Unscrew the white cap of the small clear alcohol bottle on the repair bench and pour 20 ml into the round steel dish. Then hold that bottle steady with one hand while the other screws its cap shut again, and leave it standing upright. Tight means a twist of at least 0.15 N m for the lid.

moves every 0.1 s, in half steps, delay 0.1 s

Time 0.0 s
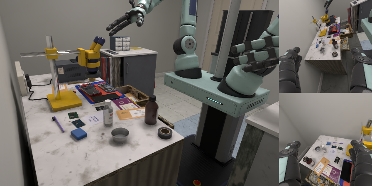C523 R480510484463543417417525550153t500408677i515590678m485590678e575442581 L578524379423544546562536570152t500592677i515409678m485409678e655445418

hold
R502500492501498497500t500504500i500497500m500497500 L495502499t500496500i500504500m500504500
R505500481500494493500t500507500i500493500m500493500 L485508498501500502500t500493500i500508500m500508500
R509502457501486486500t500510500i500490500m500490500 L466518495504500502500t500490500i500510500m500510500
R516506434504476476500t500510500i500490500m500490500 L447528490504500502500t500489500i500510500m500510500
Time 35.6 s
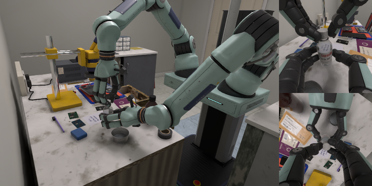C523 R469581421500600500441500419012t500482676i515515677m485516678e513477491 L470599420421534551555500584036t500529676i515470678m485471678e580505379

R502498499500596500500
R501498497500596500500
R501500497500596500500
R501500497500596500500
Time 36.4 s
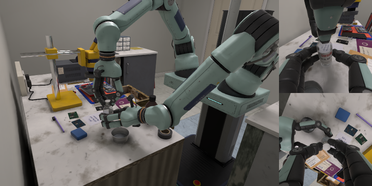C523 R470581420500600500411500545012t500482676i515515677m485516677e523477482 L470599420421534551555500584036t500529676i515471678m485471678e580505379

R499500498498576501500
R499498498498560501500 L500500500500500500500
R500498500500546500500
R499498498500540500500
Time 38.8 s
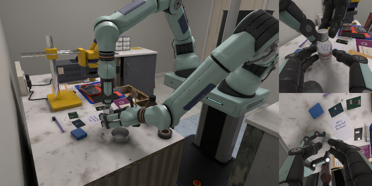C523 R469581420500600500479500598017t500479676i515516677m485520677e530479476 L471599420422534552556500583041t500531676i515468679m485468679e580505379

Rt500487500i500518500m500514500 Lt500513500i500490499m500489499
Ri500513500m500511500 Lt500509501m500493500
Rt500496500i500506500m500506500 Li500496500
Ri500501501 Li500499500
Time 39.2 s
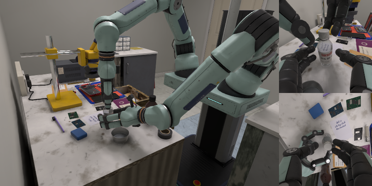C523 R469581420500600500479500598044t500466676i515533677m485532678e530479476 L471599420422534552555500583063t500544676i515458678m485458678e580505379

R501494502
R501486502 L503498498
R501468502 L514494492
R505448504497500502500 L526488482
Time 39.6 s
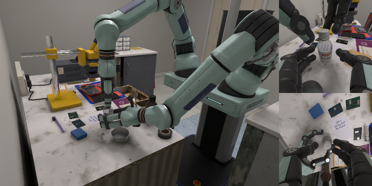C523 R469579420500600500479500598044t500467676i515533678m485533678e530478476 L471598420422534552555500583064t500544677i515457678m485458678e580505379

R514430515493500507500 L542478472
R525422529487500513500 L558466460
R534424540482500516500 L567456457
R541436548478500518500 L566452455
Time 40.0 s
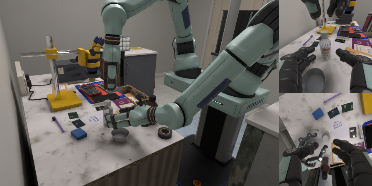C523 R472565424493600493479506598044t500467676i515533678m485533678e536467484 L481593413422534552555500583064t500544677i515457678m485458678e587499376

R539446549478500518500 L559450459
R537454545480500517500 L553452463
R531462535485500514500 L542460472
R522476524491502508500 L526472482
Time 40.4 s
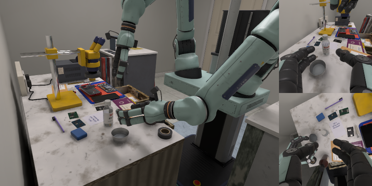C523 R480554433481595477477519596044t500467676i515533678m485533678e549449503 L493583405422534552555500584064t500544677i515457678m485458678e599489376

R511486514496502505500 L514484489
hold
hold
hold
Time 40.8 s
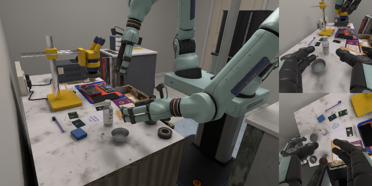C523 R482551436478594474477521595044t500467676i515533678m485533678e553445511 L496580404422534552555500583064t500544677i515457678m485458678e603485376

hold
hold
hold
hold
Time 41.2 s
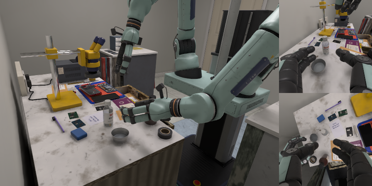C523 R482551436478594474477521595044t500467676i515533678m485533678e553445510 L496580404422534552555500583064t500544677i515457678m485458678e603485376

hold
hold
hold
hold
